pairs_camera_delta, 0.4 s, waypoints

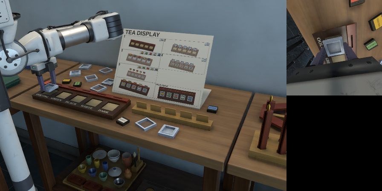R -432 -47 1263, 4 89 46, 48 -43 77, 57. Base. Camera 1377, -4 -89 -46

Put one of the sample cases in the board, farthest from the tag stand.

position x=+0 y=+4 z=+3 grip=-9 | base forward=+0 left=+0 turn_left=+0.0
